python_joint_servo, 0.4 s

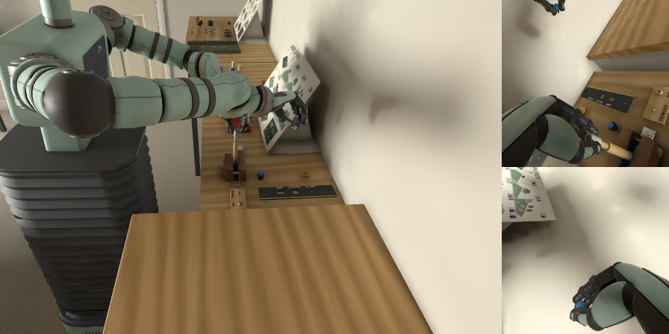R joints 96 80 -93 110 -156 27 -129, 605 -224 282, 57 2 -82, 67 57 48, 5, tips 12 30 105, 20 47 105, 5 48 106. L joints 68 23 -55 107 72 -112 97, 467 -45 157, 0 0 -100, -94 34 0, 4, tips 13 -30 105, 21 -47 106, 5 -47 106. Torso joints 267. Base. Camera 429 -927 673, 8 80 -59, 100 -7 3
right.servo_j([1.672, 1.403, -1.619, 1.915, -2.725, 0.475, -2.251])
right.gripper.move(0.005)
right.move_thumb(0.012, 0.030, 0.105)
right.move_index(0.020, 0.047, 0.105)
right.move_middle(0.005, 0.048, 0.106)
left.servo_j([1.183, 0.405, -0.957, 1.861, 1.251, -1.954, 1.698])
left.gripper.move(0.004)
left.move_thumb(0.013, -0.030, 0.105)
left.move_index(0.021, -0.047, 0.106)
left.move_middle(0.005, -0.047, 0.106)
torso.move(0.267)
base.move(0.000, 0.000, 0.000)

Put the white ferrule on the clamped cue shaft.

right.gripper.move(0.000)
right.move_thumb(0.013, 0.041, 0.101)
right.move_index(0.019, 0.042, 0.104)
right.move_middle(0.005, 0.042, 0.102)
left.servo_j([1.179, 0.410, -0.958, 1.870, 1.250, -1.955, 1.702])
left.gripper.move(0.000)
left.move_thumb(0.013, -0.037, 0.103)
left.move_index(0.019, -0.042, 0.104)
left.move_middle(0.005, -0.043, 0.104)
